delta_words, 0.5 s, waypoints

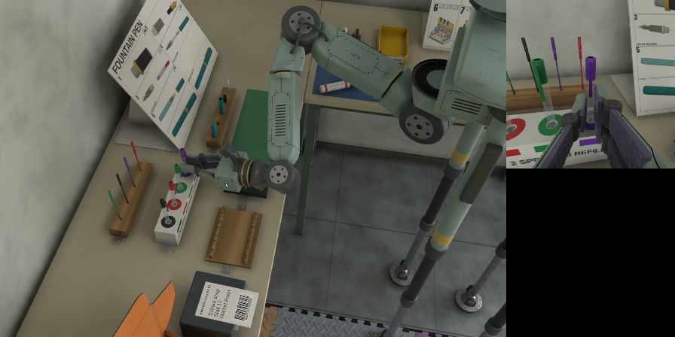R -161 999 815, -92 21 33, 34 0 94, 8. Camera 1865, 0 78 63, 100 0 0

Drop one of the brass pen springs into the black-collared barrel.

R right 0 tipright 1 open 18
